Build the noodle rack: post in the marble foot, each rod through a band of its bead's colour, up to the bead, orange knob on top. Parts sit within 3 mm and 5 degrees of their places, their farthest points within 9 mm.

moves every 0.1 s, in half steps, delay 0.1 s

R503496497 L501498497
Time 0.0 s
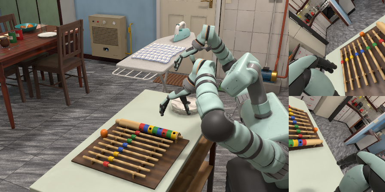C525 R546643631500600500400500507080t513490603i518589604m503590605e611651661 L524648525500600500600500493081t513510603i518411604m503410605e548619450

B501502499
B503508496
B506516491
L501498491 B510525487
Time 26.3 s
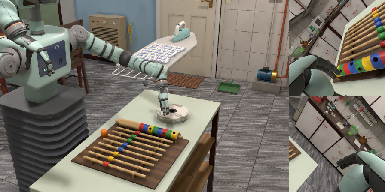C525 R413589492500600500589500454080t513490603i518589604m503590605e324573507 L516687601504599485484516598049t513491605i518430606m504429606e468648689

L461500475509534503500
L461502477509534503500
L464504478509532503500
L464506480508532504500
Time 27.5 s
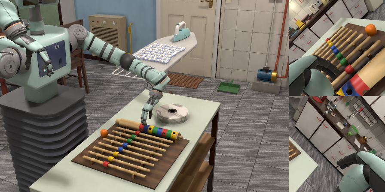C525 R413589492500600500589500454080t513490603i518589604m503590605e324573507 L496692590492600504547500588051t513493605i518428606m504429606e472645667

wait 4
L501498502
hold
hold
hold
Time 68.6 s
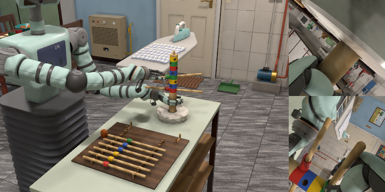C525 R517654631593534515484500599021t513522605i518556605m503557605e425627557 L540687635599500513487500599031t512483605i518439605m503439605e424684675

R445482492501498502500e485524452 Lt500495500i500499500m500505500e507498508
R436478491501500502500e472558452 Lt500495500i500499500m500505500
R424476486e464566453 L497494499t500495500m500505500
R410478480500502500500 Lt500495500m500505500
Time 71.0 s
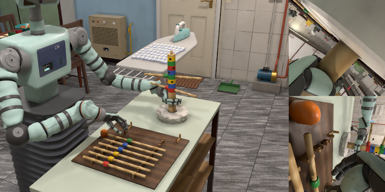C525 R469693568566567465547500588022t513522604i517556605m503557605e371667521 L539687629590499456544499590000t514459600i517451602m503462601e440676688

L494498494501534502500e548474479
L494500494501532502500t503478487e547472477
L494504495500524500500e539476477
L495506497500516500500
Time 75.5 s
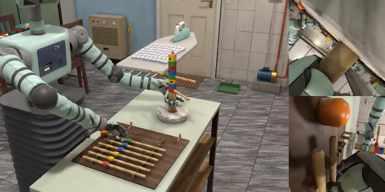C525 R469704568566567465547500588008t513529605i518551605m503549605e405624515 L538687627573500432568500573036t513485604i518436605m503437605e452668682

R496482501493500483500m500499500 L494496502
R494474502486500475500t501504499 L494496502
R496460501484500469500 L494496502
R496450501484500469500e494506495
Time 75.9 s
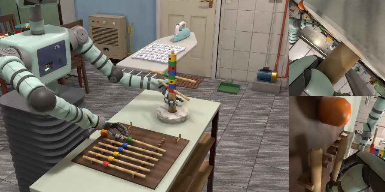C525 R469701568573556461547500588007t512531604i518551606m503550605e403626514 L537688627573500432568500573036t513485604i518436605m503437605e451669682

R495440504485500473500e498494494
R497430509488500476500e498486494
R496428528491498480500e507488502
R495432552497496484500e517492514
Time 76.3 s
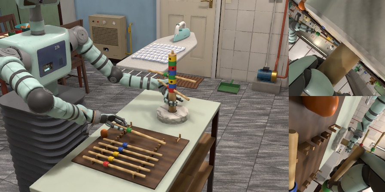C525 R469688569583536456547500588006t513531604i518551606m503550605e402625512 L537688627573500432568500573036t513485604i518436605m503437605e451669682

R494440573501496491500e527502527
R495444590505496494500t501503499e536506541 L498494501
R493448599505494496500
R493448599505494496500
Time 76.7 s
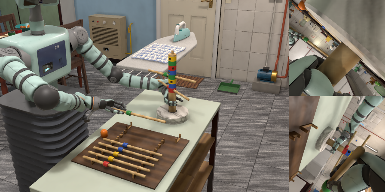C525 R469674584586530459544496590006t513531604i518551606m503550605e407625518 L537687627573500432568500573036t513485604i518436605m503437605e451669682

R493448597507494496500e537510558
R493448597507492496500e536508562
R491448597505492496500e536506566
R490448595505494496500e532504569
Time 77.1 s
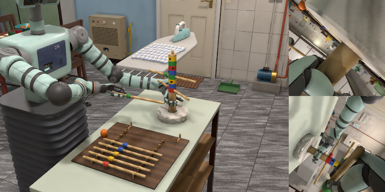C525 R468662609589529465539491592006t513531604i518550606m503550605e417628534 L537687627573500432568500573036t513485604i518436605m503437605e451669682

R491448597507494496500e529502573
R491448597507492496500e526500576
R490448595507492496500e522496577
R490446595507494496500e521482581
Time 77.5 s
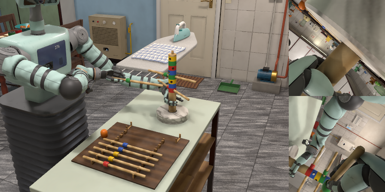C525 R466651631591529470535486593006t513531604i518550606m503550605e423629552 L537688627573500432568500573036t513485604i518436605m503437605e451669682

R490448593505494496500e525452585
R490450589505492496500e523426585
R493460569505494496500e515426567
R494470546503496497500e507442548
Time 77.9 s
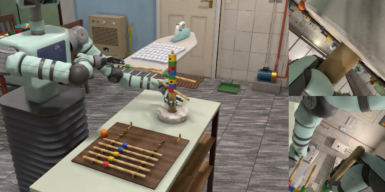C525 R465642649593528475531482593006t513531604i518550606m503550605e427620566 L537688627573500432568500573036t513485604i518436605m503437605e451669682

R495482523e502464527
R495492506
hold
hold
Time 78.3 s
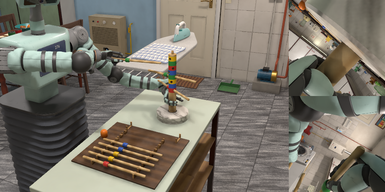C525 R465638656594527477529480594006t513531604i518550606m503550605e428612573 L537687627573500432568500573036t513485604i518436605m503437605e451669682

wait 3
L498496501
hold
hold
R503494497e501488497
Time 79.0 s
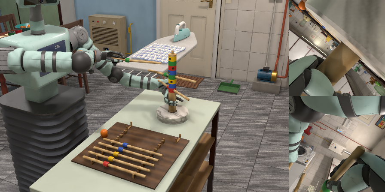C525 R465638656594527477529480594006t513531604i518550606m503550605e428612573 L537687627573500432568500573036t513485604i518436605m503437605e451669682

R512490492e502472499
R521488487e502460493
R529488485e501464489
R527488485e500476487
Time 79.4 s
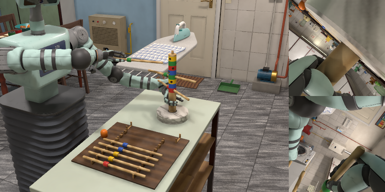C525 R468637654594527477529480594006t513531604i518550606m503550605e428607572 L537687627573500432568500573036t513485604i518436605m503437605e451669682

R522492489e500486494
R516494491
R511496494
R507496496
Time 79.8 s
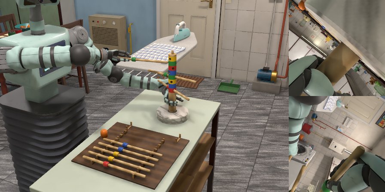C525 R474636652594527477529480594006t513531604i518550606m503550605e428603570 L537688627573500432568500573036t513485604i518436605m503437605e451669682

R503498497
hold
R497496499
hold
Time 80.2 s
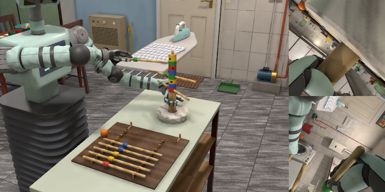C525 R475636651594527477529480594006t513531604i518550606m503550605e428603570 L537687627573500432568500573036t513485604i518436605m503437605e451669682

hold
R499498498i500496498
R503500497t501505499i500495498m500499500
R511500496499500498500t501506498
R521500493499502498500
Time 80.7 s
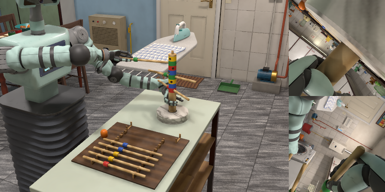C525 R476636651594527477529480594006t513531604i518550605m503549605e428603569 L537687627573500432568500573036t513485604i518436605m503437605e451669682

R534500487t501507498i499494498m500499499
R545498484t501508498i499493498m500498499e499490492
R554496479503500501500t501509497e499484492
R560496477501500504500t501507498i500494498e499482496
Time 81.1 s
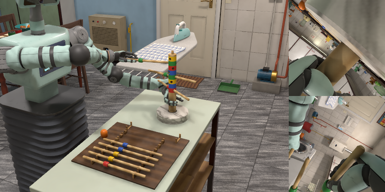C525 R484637649593526476530480593005t513532604i518550605m503549604e428602569 L537687627573500432568500573036t513485604i518436605m503437605e451669682

R562496476t500502499i500498499m500499500e499488496
R564494476t500499500i500501500m500501500e499494498
R566496475t500498500i500502500m500502500e500502500
R566494475t500498500i500502500e500502506
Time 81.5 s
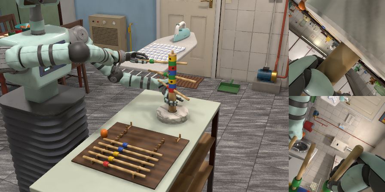C525 R498637644593528476530480593006t513531604i518550605m503549605e428599568 L537688627573500432568500573036t513485604i518436605m503437605e451669682

R560494477m500502500e501518502
R550494480m500501500e500524500
R537496484m500499500
R525496488i500499500
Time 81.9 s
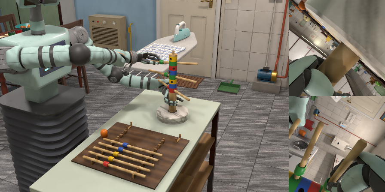C525 R512636639593528476530480593011t513528604i518552605m503552605e428602568 L537688627573500432568500573036t513485604i518436605m503437605e451669682

R516498491502500499500
R509498495t500501500
hold
R499498498500500500500m500498499
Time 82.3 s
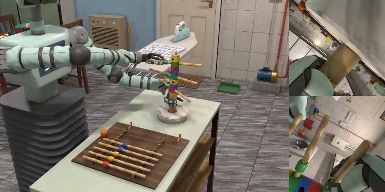C525 R517636638593528476530480593011t513528604i518552605m503552605e428603569 L537687628573500432568500573036t513485604i518436605m503437605e451669682

Rt500502499
Rm501497499
hold
hold
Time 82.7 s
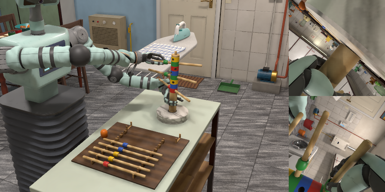C525 R517636638593528476530480593011t513528604i518551605m503552605e428603569 L537687627573500432568500573036t513485604i518436605m503437605e451669682

hold
Rt500503500
hold
Rm500496498
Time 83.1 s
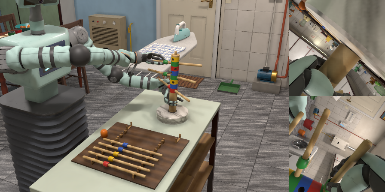C525 R517636638593528476530480593011t513528604i518551605m504552605e428603569 L537687627573500432568500573036t513485604i518436605m503437605e451669682

Rm499496498
Rt500503499
hold
Rm500496498
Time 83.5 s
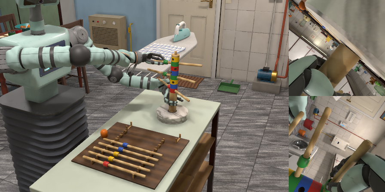C525 R517636638593528476530480593010t513528605i518551605m503551605e428603569 L537687627573500432568500573036t513485604i518436605m503437605e451669682

hold
hold
Rm501495498
hold
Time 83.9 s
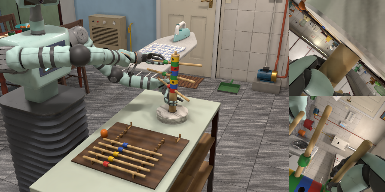C525 R517636638593528476530480593010t513528604i518551605m503551605e428603569 L537687627573500432568500573036t513485604i518436605m503437605e451669682

Rt500504499
hold
hold
hold
Rt499501500i500497500m500499500
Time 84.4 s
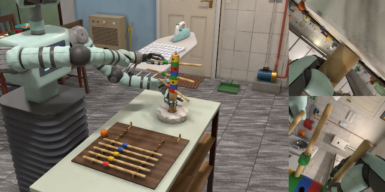C525 R517636637593528476530480593010t513528604i518551605m503551605e428603569 L537687627573500432568500573036t513485604i518436605m503437605e451669682

Rt499500500i500496500m500501500
Ri500495500
Rt499500500i500495500m500501500
Ri500495500
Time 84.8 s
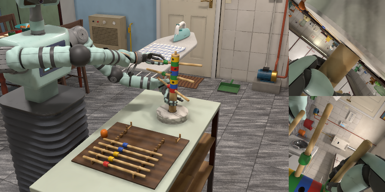C525 R517636637593528476530480593009t513528604i518547605m503552605e428603569 L537687627573500432568500573036t513485604i518436605m503437605e451669682

Ri499495500
Rt500506498i499497498m500499500
Rt501512496i499494496m500497499
Rt501515494i499492495m500496498
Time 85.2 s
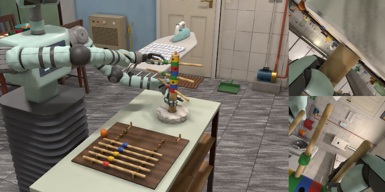C525 R517636638593529476530480593007t513529604i518544606m503552605e428603569 L537687627573500432568500573036t513485604i518436605m503437605e451669682

R499496498t501514495
R501496497
R503494497
R505496496
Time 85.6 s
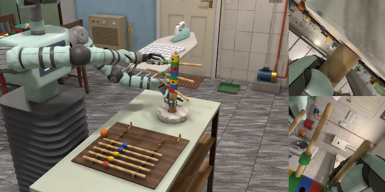C525 R517636637593529476530480593006t513530604i518545605m503552604e428603569 L537687627573500432568500573036t513485604i518436605m503437605e451669682

hold
R499494496
hold
R499496498
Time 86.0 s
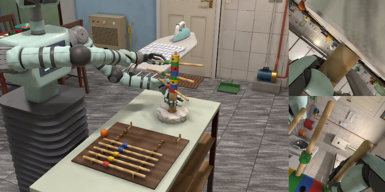C525 R518636637593529476530480593005t514530604i518545605m503552604e428603570 L537687627573500432568500573036t513485604i518436605m503437605e451669682

hold
hold
hold
hold
R497496499
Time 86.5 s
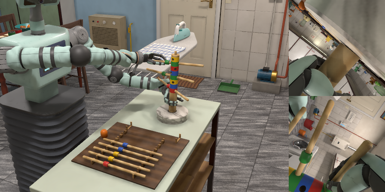C525 R518636637593529476530480593005t514530604i517545605m503552604e428604570 L537687627573500432568500573036t513485604i518436605m503437605e451669682

R499496498
R501496497
hold
R503496497
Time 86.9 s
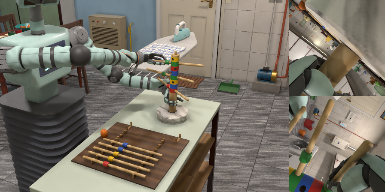C525 R519636637593529476530480593005t514530604i517545605m503552604e428604570 L537687627573500432568500573036t513485604i518436605m503437605e451669682

hold
R501496496
hold
hold
hold
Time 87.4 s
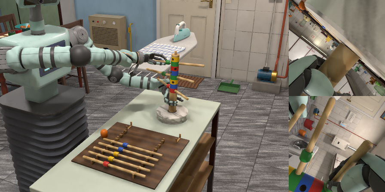C525 R519636637593529476530480593005t514530604i517545605m503552604e428604570 L537687628573500432568500573036t513485604i518436605m503437605e451669682

hold
hold
hold
hold
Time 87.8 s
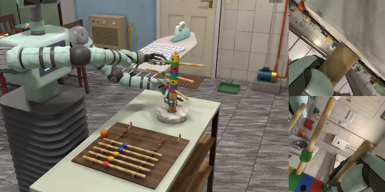C525 R519636637593529476530480593005t514530604i517545605m503552604e428604570 L537687627573500432568500573036t513485604i518436605m503437605e451669682

hold
hold
R499494498
R501494497
R501496497
